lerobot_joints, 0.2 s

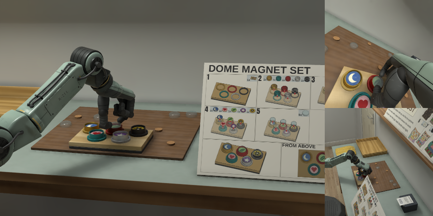R joints 27 3 118 5 -84 -7, 532 -190 50, 0 0 -100, 94 -33 0, 18, tips 23 30 129, 23 80 130, 8 54 76, -13 52 67. Torso joints 631. Base. Camera -881 -771 622, 90 28 -32, 28 -96 -3
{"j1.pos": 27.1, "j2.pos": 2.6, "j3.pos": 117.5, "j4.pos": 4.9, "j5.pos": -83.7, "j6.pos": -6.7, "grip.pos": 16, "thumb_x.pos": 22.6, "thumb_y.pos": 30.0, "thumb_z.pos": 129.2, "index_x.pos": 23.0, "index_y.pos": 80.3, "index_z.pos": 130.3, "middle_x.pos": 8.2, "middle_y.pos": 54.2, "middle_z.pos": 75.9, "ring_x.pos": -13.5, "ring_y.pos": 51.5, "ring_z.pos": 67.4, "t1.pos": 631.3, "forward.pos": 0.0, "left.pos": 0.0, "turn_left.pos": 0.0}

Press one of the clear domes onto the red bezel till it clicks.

{"j1.pos": 27.1, "j2.pos": 3.0, "j3.pos": 117.9, "j4.pos": 4.7, "j5.pos": -84.5, "j6.pos": -6.6, "grip.pos": 3, "thumb_x.pos": 23.0, "thumb_y.pos": 36.8, "thumb_z.pos": 126.5, "index_x.pos": 23.9, "index_y.pos": 72.8, "index_z.pos": 128.1, "middle_x.pos": 8.3, "middle_y.pos": 54.2, "middle_z.pos": 75.9, "ring_x.pos": -13.5, "ring_y.pos": 51.6, "ring_z.pos": 67.4, "t1.pos": 631.3, "forward.pos": 0.0, "left.pos": 0.0, "turn_left.pos": 0.0}
